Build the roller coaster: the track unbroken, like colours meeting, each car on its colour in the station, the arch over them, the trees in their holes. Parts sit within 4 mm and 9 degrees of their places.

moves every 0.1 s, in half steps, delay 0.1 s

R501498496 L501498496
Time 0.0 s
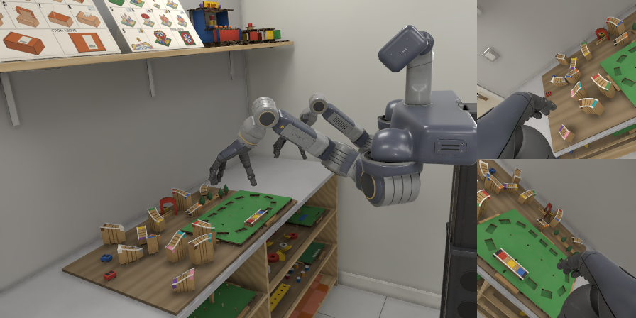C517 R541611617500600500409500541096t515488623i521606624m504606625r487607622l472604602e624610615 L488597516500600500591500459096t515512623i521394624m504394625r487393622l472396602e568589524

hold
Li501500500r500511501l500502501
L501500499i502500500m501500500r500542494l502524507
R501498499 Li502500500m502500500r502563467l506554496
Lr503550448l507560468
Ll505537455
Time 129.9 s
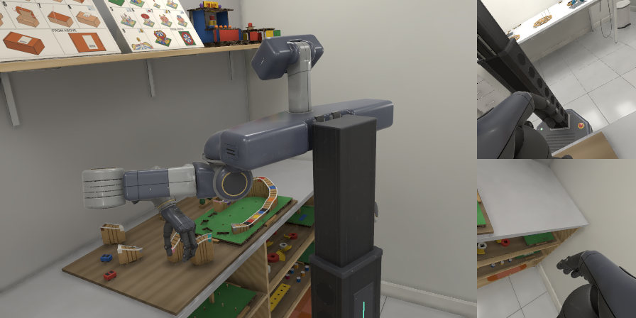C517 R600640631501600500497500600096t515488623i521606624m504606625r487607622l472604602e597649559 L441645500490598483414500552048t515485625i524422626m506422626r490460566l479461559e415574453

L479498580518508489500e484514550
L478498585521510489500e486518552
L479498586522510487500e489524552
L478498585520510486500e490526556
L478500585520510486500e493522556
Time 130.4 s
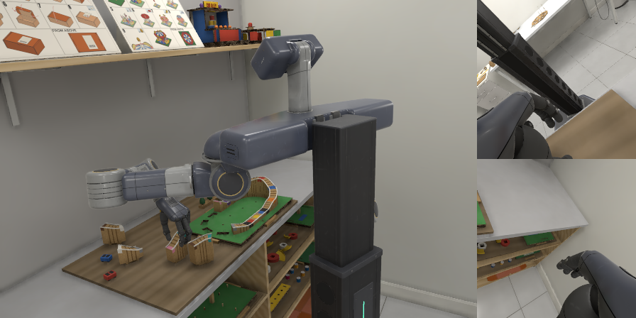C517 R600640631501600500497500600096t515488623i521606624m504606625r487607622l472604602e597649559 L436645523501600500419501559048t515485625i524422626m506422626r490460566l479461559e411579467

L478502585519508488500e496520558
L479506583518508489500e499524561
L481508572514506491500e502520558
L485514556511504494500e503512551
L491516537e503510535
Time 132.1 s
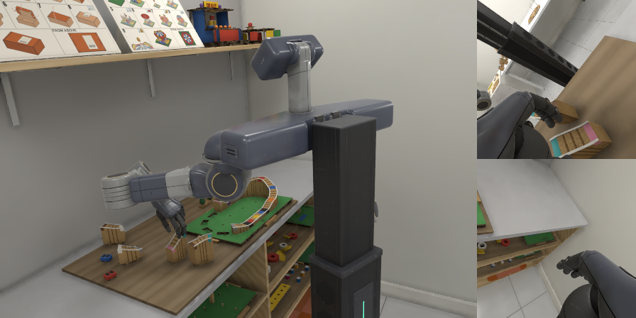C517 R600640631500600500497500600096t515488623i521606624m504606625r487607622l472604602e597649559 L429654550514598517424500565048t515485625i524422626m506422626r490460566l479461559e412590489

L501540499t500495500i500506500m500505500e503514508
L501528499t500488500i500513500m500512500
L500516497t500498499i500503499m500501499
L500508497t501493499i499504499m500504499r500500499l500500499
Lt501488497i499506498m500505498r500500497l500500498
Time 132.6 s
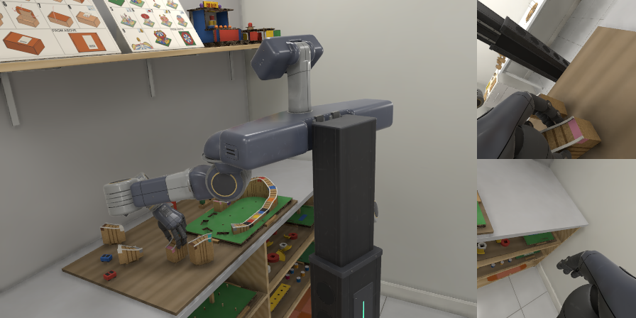C517 R600640631501600500497500600096t515488623i521606624m504606625r487607622l472604602e597649559 L430663550514598517424500565034t514478625i524430626m506429626r490460566l479461559e412594490

Lt502485497i499508498m500508498l501500497
Lr500500497
Lr500500497l501499497
Lr500500497
Lr500500497l500500498
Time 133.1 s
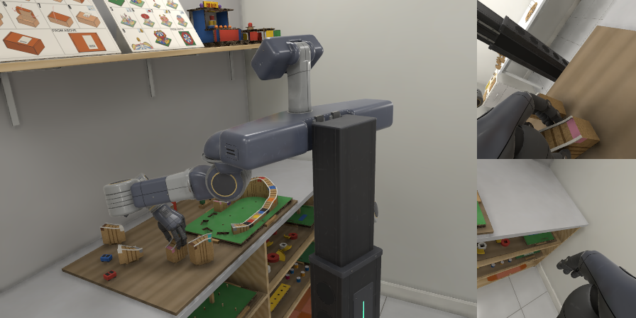C517 R600640631501600500497500600096t515488623i521606624m504606625r487607622l472604602e597649559 L429664550514598517424500565031t515476624i524431625m507430625r490460562l479461556e412594490

L501498499r500499497l500500498
L501492499
L501484499
L500470497r500499498l500499498
L501462499
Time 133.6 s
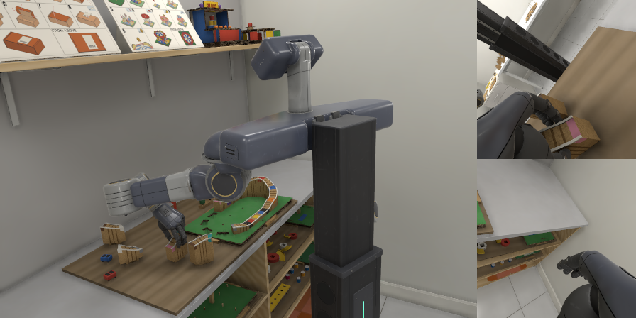C517 R600640631501600500497500600096t515488623i521606624m504606625r487607622l472604602e597649559 L429662550514598517424500565031t515476624i524430625m507430625r490459558l479460553e412594490

L501474499
Lt501487498r499499499l500499499
hold
hold
L503498505500494500500
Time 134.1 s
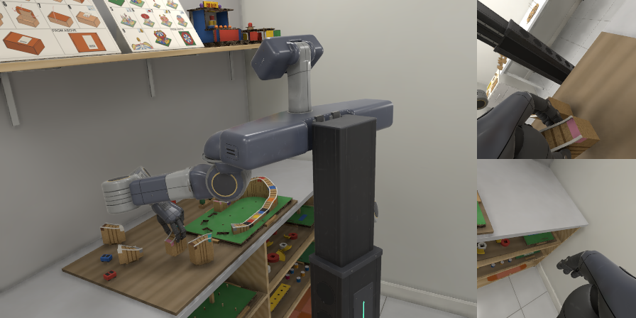C517 R600640631501600500497500600096t515488623i521606624m504606625r487607622l472604602e597649559 L429657550514598517424500565031t515476624i524430625m507430625r490458556l478459551e412592489

L506498514500486500500
L510498522501480499500e501500501
L511496526504474498500
L511496529504468498500
L512496532505466497500
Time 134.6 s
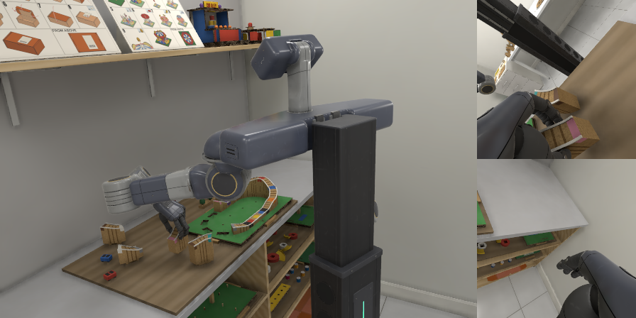C517 R600640632501600500497500600096t515488623i521606624m504606625r487607622l472604602e597649559 L431656555512597520415500553031t515476624i524430625m507430625r490458556l478459551e412592489

L512496532505464497500
L511496529506464500500e499504483
L513496528506464500500e499504483
L511496526504464498500e499502483
L511498526504462498500
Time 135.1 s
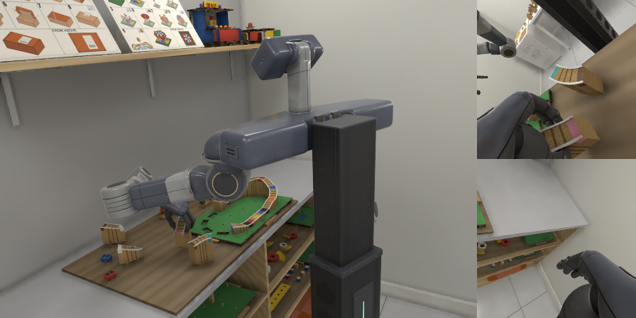C517 R600640631501600500497500600096t515488623i521606624m504606625r487607622l472604602e597649559 L434656565506596527402500521031t515476624i524430625m507430625r490458556l478459551e412595485

L511496526504462501500
L513496525504464501500t500487497r500499500
L511496523503464500500
L511496523503464500500e498492493
L511496523503464500500
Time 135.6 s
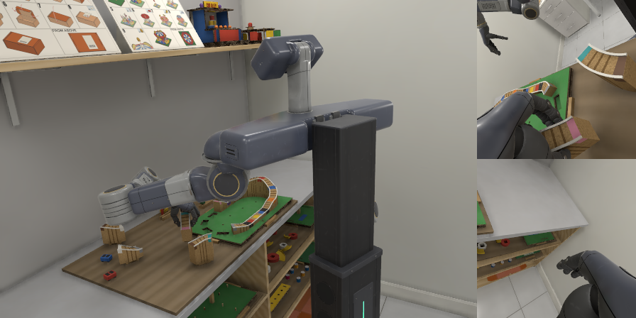C517 R600640631501600500497500600096t515488623i521606624m504606625r487607622l472604602e597649559 L436655573495595530401500486031t514476624i524430625m507430625r490457556l478459551e412596481

L510498525501464501500
L510498525501464501500
L511496523501462501500
L511496523501462501500e496470510
L511496523500464500500e497464519
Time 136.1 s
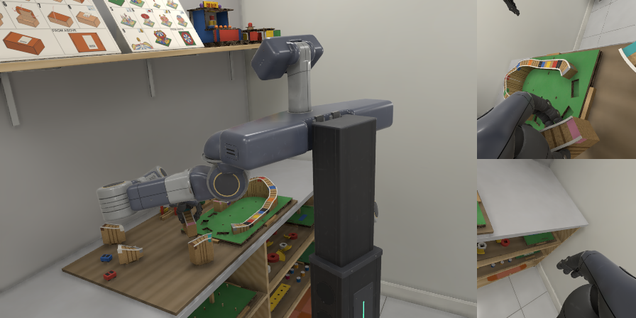C517 R600640631501600500497500600096t515488623i521606624m504606625r487607622l472604602e597649559 L439654580484595527412499452031t514476624i524430625m507430625r490457556l478459551e411592481

L508496524501464499500e499460526
L508496524500462500500
L510498522500462500500
L511496523500464500500
L511496523500464500500
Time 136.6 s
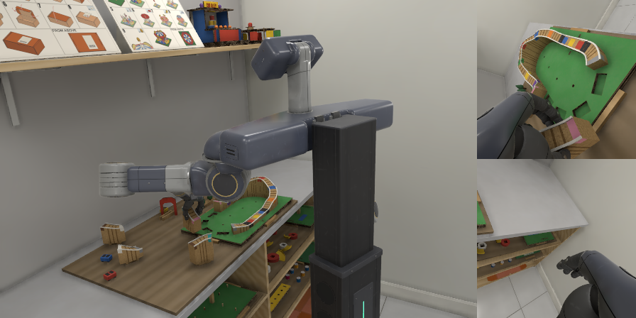C517 R600640631501600500497500600096t515488623i521606624m504606625r487607622l472604602e597649559 L441654587476595520434499425031t514476624i524430625m507430625r490457556l478459551e411579489

L511496523500462500500
L510496525500462500500
L508496524503462500500
L507496525503460500500
L507496525500462500500
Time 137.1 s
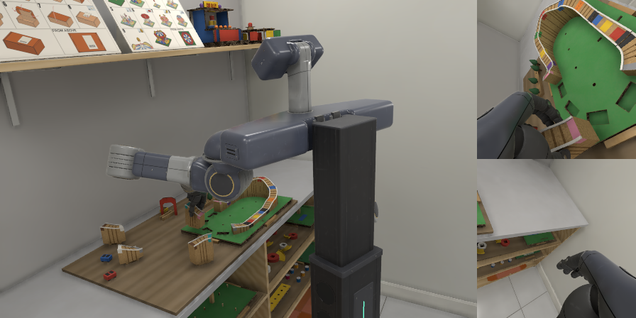C517 R601640632501600500497500600096t515488623i521606624m504606625r487607622l472604602e597649559 L443653594470595511464499407031t514476624i524431625m507430625r490457556l478459551e414573500

L508496524500462500500t502487496i500506499
L510496525500462500500
L510498525500462500500e521508548
L507498525501464499500
L507496525501464499500
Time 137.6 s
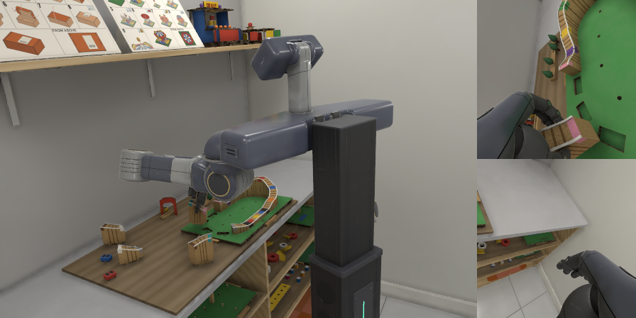C517 R600640632501600500497500600096t515488623i521606624m504606625r487607622l472604602e597649559 L446653601469595499499499400031t515476624i524430625m507430625r490457556l478459551e419579513

L509496526501464499500
L509496526501464499500
L509498526500462497500e537508552
L509498526500462497500e541504550
L509496526501464499500
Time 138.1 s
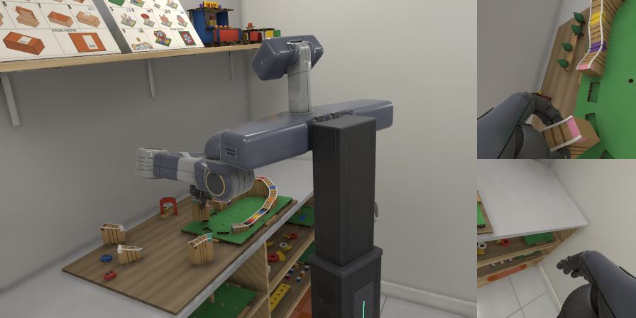C517 R600640632501600500497500600096t515488623i521606624m504606625r487607622l472604602e597649559 L448652608473596489534499406031t515476624i524430625m507430625r490457556l478459551e427581526

L507496528501464499500
L509498529503464497500
L510500531504464496500
L509500532504464496500
L509502532504464498500
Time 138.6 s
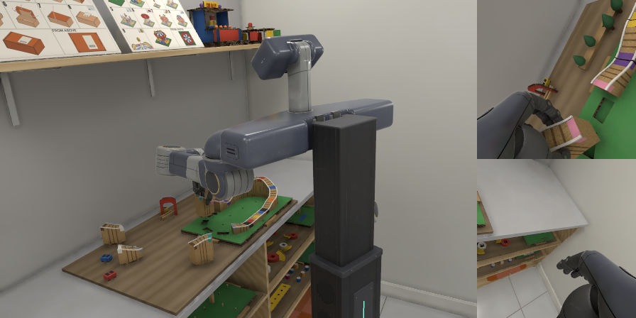C517 R601640632500600500497500600096t515488623i521606624m504606625r487607622l472604602e597649559 L451652617481597482565499424031t515476624i524430625m507430625r490457556l478459551e439585538

L510504533504466498500
L510506533504470498500
L513514533503478500500
L513520533501488501500
L508518524
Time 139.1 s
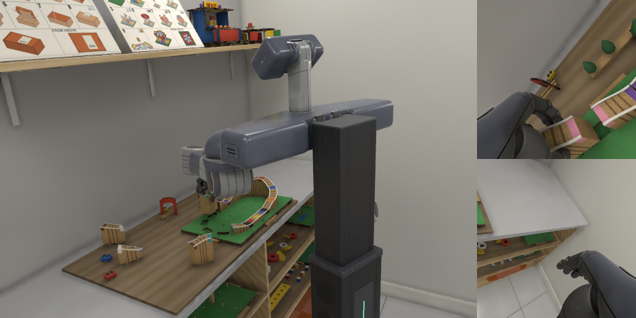C517 R601640632501600500497500600096t515488623i521606624m504606625r487607622l472604602e597649559 L454655627489597480584499446031t515476624i524430625m507430625r490457556l478459551e457589548

L505514510501498499500
L501506501
L499500499501500501500
hold
hold
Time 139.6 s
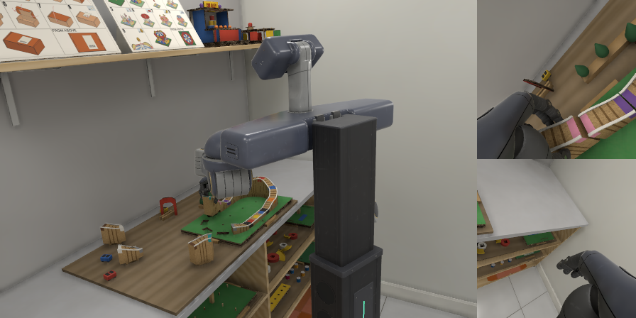C517 R600640632501600500497500600096t515488623i521606624m504606625r487607622l472604602e597649559 L456658631489597480585499448031t515476624i524430625m507430625r490457556l478459551e466592551

hold
hold
L498498493
hold
hold
hold
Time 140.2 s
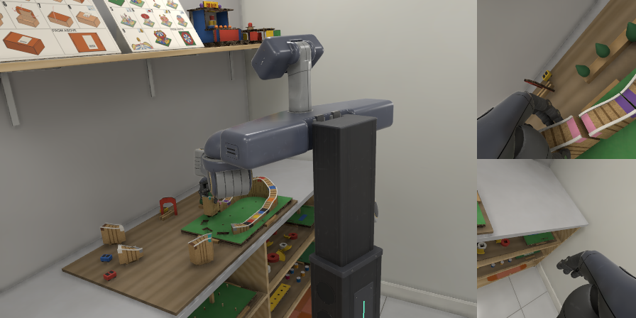C517 R601640632500600500497500600096t515488623i521606624m504606625r487607622l472604602e597649559 L455658630489597480585499448031t515476624i524430625m507430625r490457556l478459551e465592550

L501498499501500501500
L504500498503500503500
L504504498
L500504497
L498504496
L500506494
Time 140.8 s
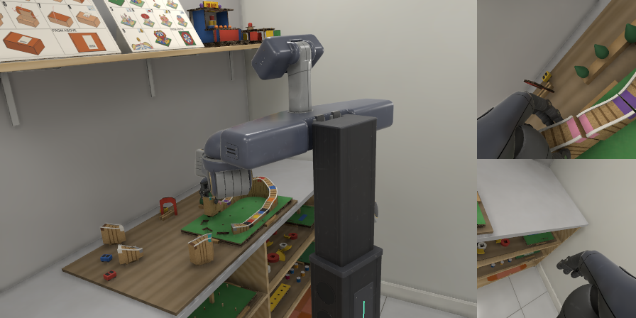C517 R601640632500600500497500600096t515488623i521606624m504606625r487607622l472604602e597649559 L456659631488597481585501448031t515476624i524430625m507430625r490457556l478459551e466592551

L501508496
L500510497
L500508497
L500504497
hold
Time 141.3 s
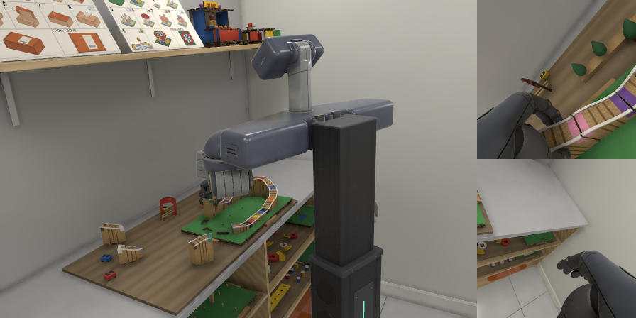C517 R601640632500600500497500600096t515488623i521606624m504606625r487607622l472604602e597649559 L456661631488597481585501448031t515476624i524430625m507430625r490457556l478459551e467594551

L498500496
hold
hold
Lt502490498i499505499m499504499
Lt501497500i500502500m500502500
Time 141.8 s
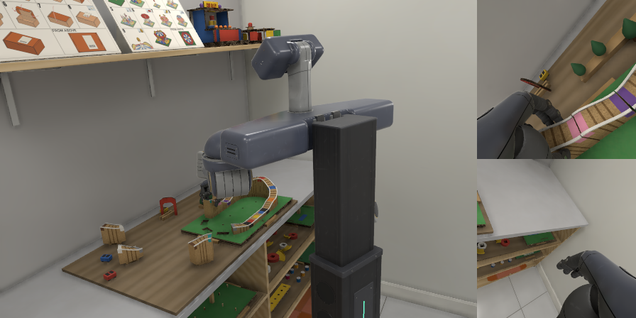C517 R601640632500600500497500600096t515488623i521606624m504606625r487607622l472604602e597649559 L456662631488597481585501448031t515476624i524430625m507430625r490457556l478459551e467594551

Lt500501500i500499500m500499500
Lt500502500i500498500m500498500
Lt500502500i500497500m500497500
hold
Li500498500
Lt500501500m500499500r500502504l500501501
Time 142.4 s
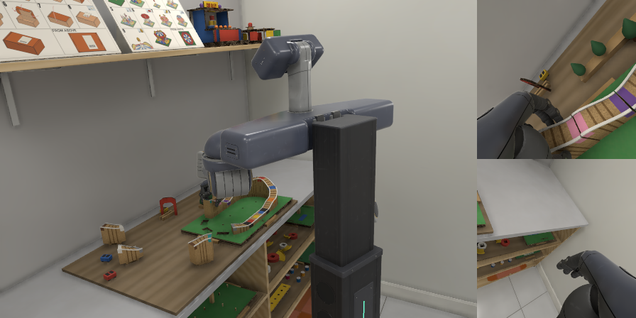C517 R601640632500600500497500600096t515488623i521606624m504606625r487607622l472604602e597649559 L456662631488597481585501448037t515479624i524427625m507427625r490457556l478459551e467594551

L501496496t500504500i500496500m500496500r500501504l501502505
L501484496t500505500r500502507l500501504
L498470496l501501506e495478503
L498452496r500501505
L500440492t500504500i499496500m500497500r500500502l501501504
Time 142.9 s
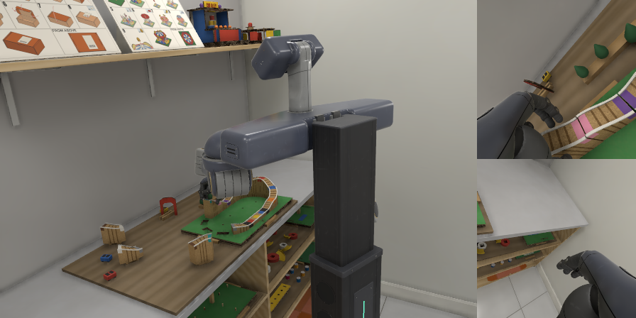C517 R601640632500600500497500600096t515488623i521606624m504606625r487607622l472604602e597649559 L456657631487597482585501448046t515484624i524423625m507423625r490460564l478461557e466592551

L498448472503504497500r500500502l500500502
L497462452505508497500
L494470441507510495500
L495476428507512493500
L495484415507516493500e407480436
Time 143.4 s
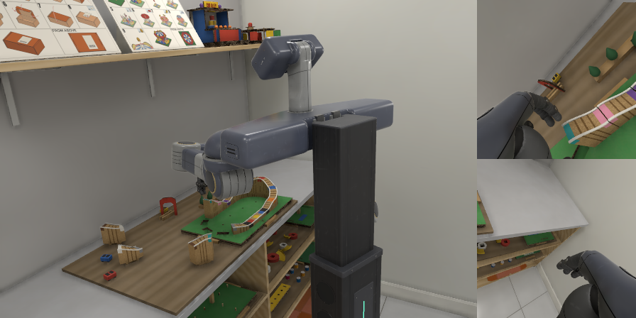C517 R600640632500600500497500600096t515488623i521606624m504606625r487607622l472604602e597649559 L455646621489599487582501443053t514487624i523419625m507420625r490460566l478461560e449584544

L496492405510520492500e412482424
L496496397511522488500e409490407
L496498391511524485500e417500398
L494496393512526487500e427500389
L494498393511526485500e437500379
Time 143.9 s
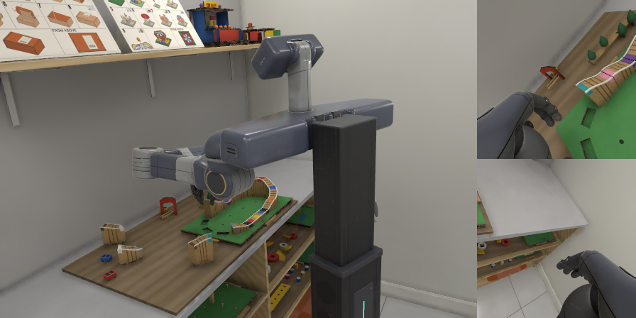C517 R601640632500600500497500600096t515488623i521606624m504606625r487607622l472604602e597649559 L454644595497600498569501427053t514487624i523419625m507420625r490460566l478461560e424580521

L494500393509526484500e448506367
L496498394508526485500e461506360
L496498394508524485500e475506348
L496500394508522485500e493500343
L493502394506522487500e513492339
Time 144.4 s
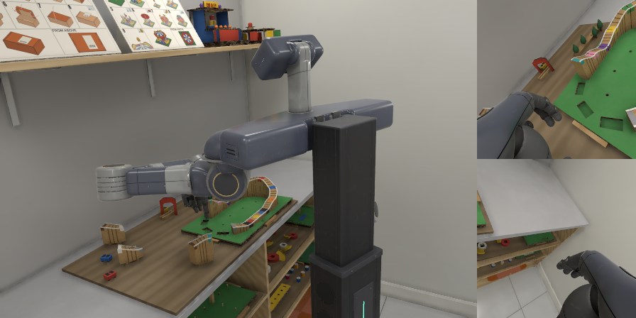C517 R600640631500600500497500600096t515488623i521606624m504606625r487607622l472604602e597649559 L453644566511599507550501413053t514487624i523419625m507420625r490460566l478461560e411581484

L495506404505518488500e526484354
L497510419502512491500e532484384
R501500499 L498516442501508493500
L498520463
L499516480499502499500
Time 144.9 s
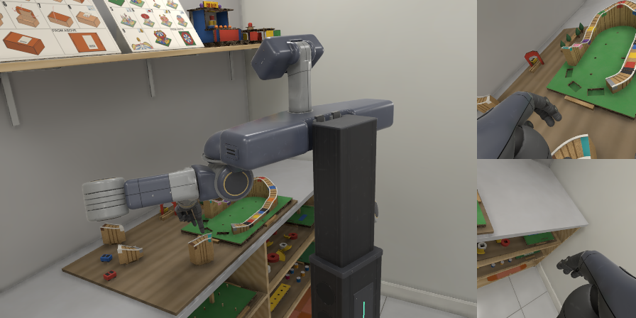C517 R600640631500600500497500600096t515488623i521606624m504606625r487607622l472604602e597649559 L453647545520598509538500407053t514487624i523419625m507420625r490460566l478461560e417579448

L500508492
hold
hold
L501512499
L501526499
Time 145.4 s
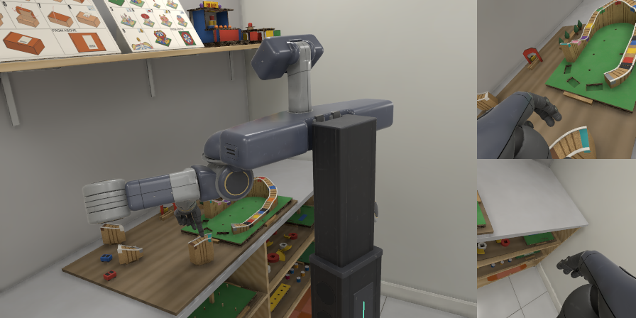C517 R600640631501600500497500600096t515488623i521606624m504606625r487607622l472604602e597649559 L452649543520598508537500407053t514487624i523419625m507420625r490460566l478461560e418579446

L501540499
L500546500t501495500i500504500m500504500
L501538499t501487500i500512500m500512500
L501522499i500512500m500512500
L501510499t500490500i500511500m500507500
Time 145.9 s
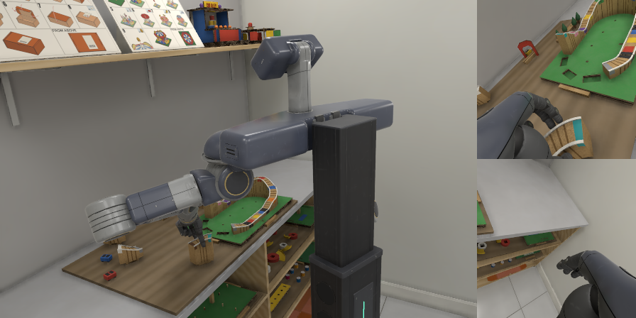C517 R600640631501600500497500600096t515488623i521606624m504606625r487607622l472604602e597649559 L452659544521598508537499407037t515479624i523427625m507428625r490460566l478461560e419589445

Lt500498500i500500499m499500500r500500499
Lt500492498i500501499m499502498r500500497l501500498
L500502497t501487497i499503499m500504498
Lt501488497m500505498r500500497l501499497
Lt500488498i499507499m500507499r500500497
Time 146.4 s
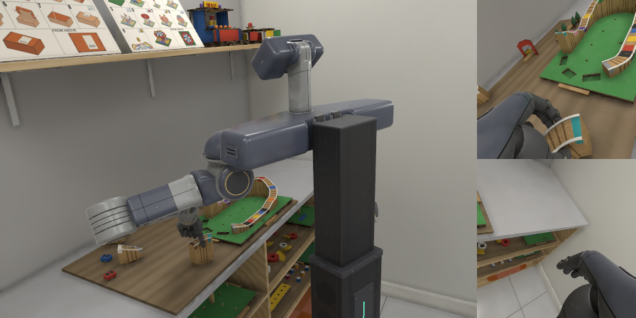C517 R600640631501600500497500600096t515488623i521606624m504606625r487607622l472604602e597649559 L453660544521598508537500407032t516476624i523429625m506429625r490460564l479461558e419591445

Lr500500497l501500498
Lr500500497l500500498
L500494497t500487497r500500497l500500498
L500486497
L501472499r500499497l500499498
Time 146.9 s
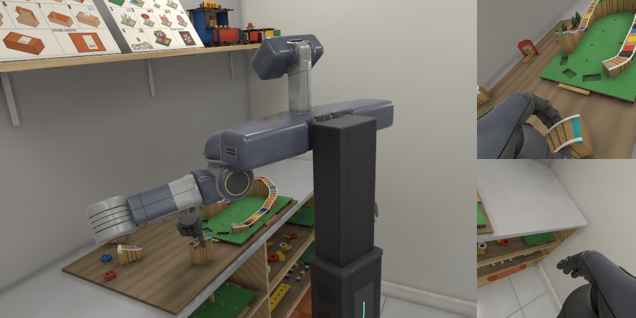C517 R600640631501600500497500600096t515488623i521606624m504606625r487607622l472604602e597649559 L452659544520598508537500407031t515476624i523430625m506430625r490460559l479460554e419590445

L501464499e495462503
L501474499e496470504
Lr500499499l500499498e497486503
hold
hold
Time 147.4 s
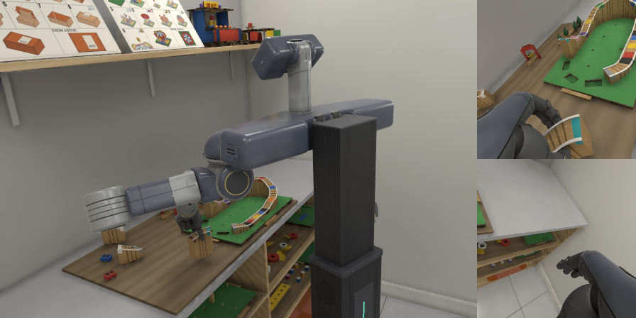C517 R600640631501600500497500600096t515488623i521606624m504606625r487607622l472604602e597649559 L452653544520598508537500407031t515476624i523430625m506430625r490459557l478459551e418584446

Lr499499499
hold
hold
hold
L501500501
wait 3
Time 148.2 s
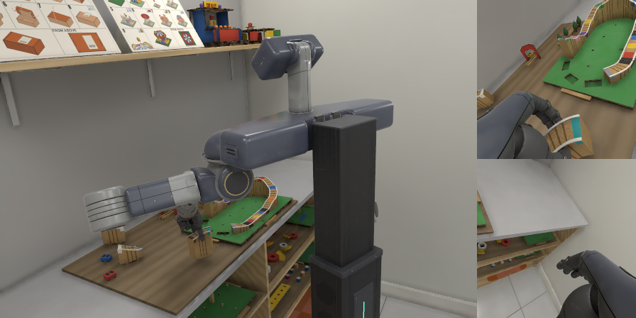C517 R600640631501600500497500600096t515488623i521606624m504606625r487607622l472604602e597649559 L452653544521598508537499407031t515476624i523430625m506430625r490458556l478458551e418584446

L491496510501496501500
L479496527501490501500
L470494543500484500500
L465494554500478500500
L465492563500472500500e481526569
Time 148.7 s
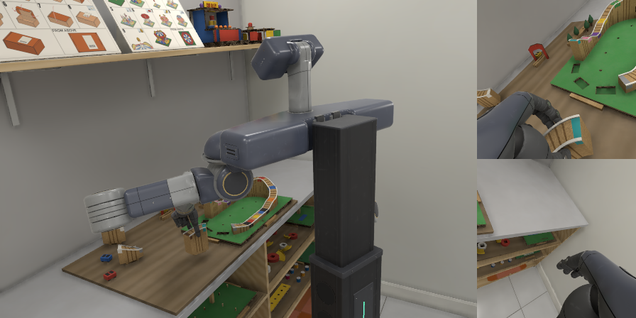C517 R600640631501600500497500600096t515488623i521606624m504606625r487607622l472604602e597649559 L447652551519598510546500411031t515476624i523430625m506430625r490458556l478458551e416587451

L468490568500468500500e480522579
L474490565500466503500e485524583
L479492562500466503500e490522585
L485492562501466501500e496518588
L489492560501466501500
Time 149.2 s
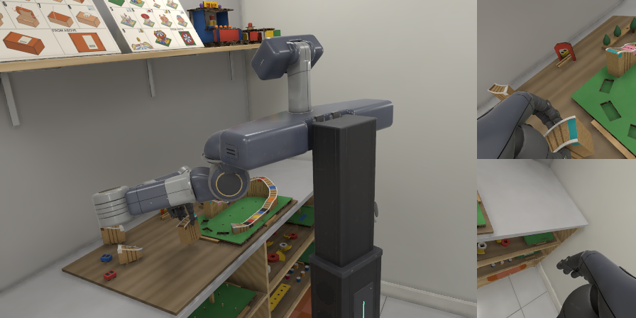C517 R600640631501600500497500600096t515488623i521606624m504606625r487607622l472604602e597649559 L439651570515598515571500429031t515476624i523430625m506430626r490458556l478458551e412593472

L493492558500466503500
L498494560499466501500
L502492564500466500500e519502598
L505492566500466500500e525498598
L511494569500466503500e535500601
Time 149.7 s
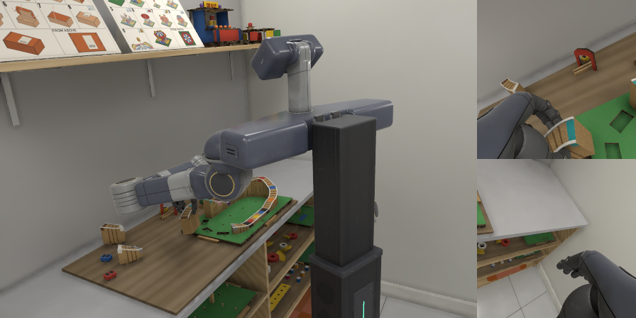C517 R600640631501600500497500600096t515488623i521606624m504606625r487607622l472604602e597649559 L438649588509598519590500456031t515476624i523430625m506430626r490458556l478458551e414596497

L518498573500468503500e547500604
L527504575500470500500e553502596
L532508572500474500500e560504589
L531516558501486501500e553506569
L525520541501494501500
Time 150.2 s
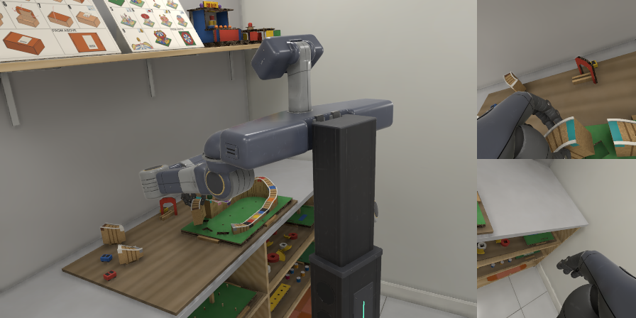C517 R601640632501600500497500600096t515488623i521606624m504606625r487607622l472604602e597649559 L444650608503598519598500482031t515476624i523430625m506430626r490458556l478458551e427596524

L517518523
L510512509
L504506501
Lt502488497m500507497r500499500
L500500497
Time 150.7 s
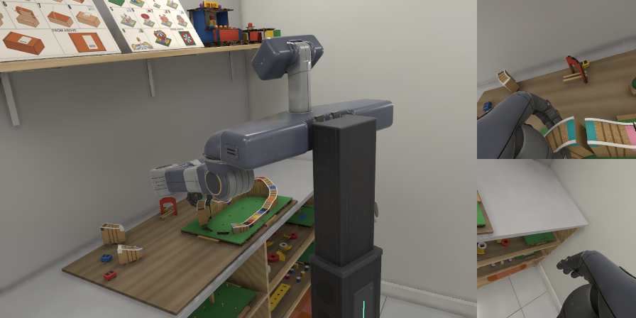C517 R601640631501600500497500600096t515488623i521606624m504606625r487607622l472604602e597649559 L448654614503598520599501484031t515476624i523430625m506430625r490458556l478458551e434598531

hold
L499500499500502500500
L502498507489504503500
L505496515478506507500
L505498512483504504500
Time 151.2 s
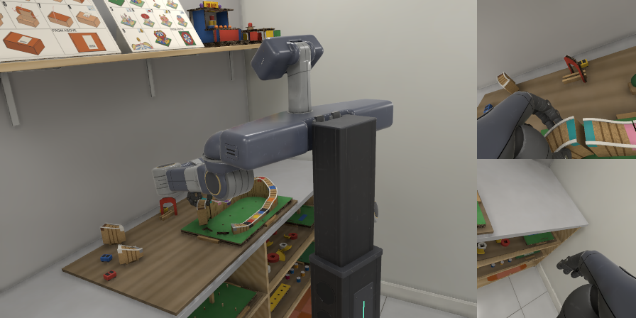C517 R600640631501600500497500600096t515488623i521606624m504606625r487607622l472604602e597649559 L448654615501599514598501481031t516476624i523430625m507430625r490457556l478458551e435598532

L500502503
L498504496
L498506496
L500508497
L500510497t500487497
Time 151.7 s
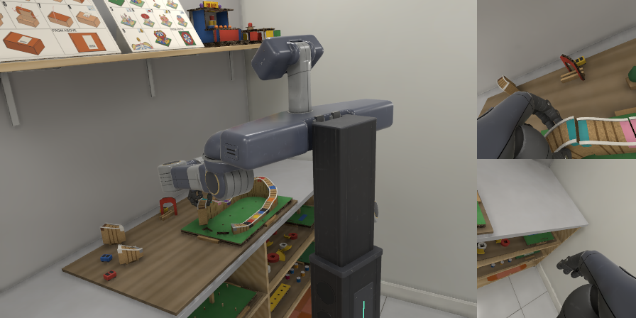C517 R600640631501600500497500600096t515488623i521606624m504606625r487607622l472604602e597649559 L448655616500600509598501480031t516476624i523430625m507430625r490457556l478458551e439597536

L500508497
L500506497
hold
hold
L500502497t500494499i500503499m500503499
Lt500501500i500501500m500501500
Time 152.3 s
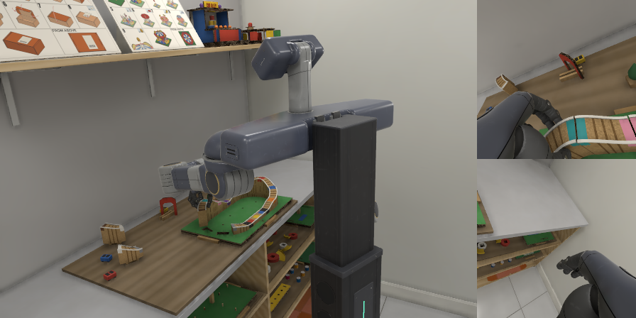C517 R601640631500600500497500600096t515488623i521606624m504606625r487607622l472604602e597649559 L448657616500600509598502480031t515476624i523430625m507430625r490457556l478458551e439598536

Lt500501500i500498500m500499500
Lt500502500i500497500m500497500
Lt500502500i500497500m500497500
Li500498500
Li500498500m500499500r500501502l500501501
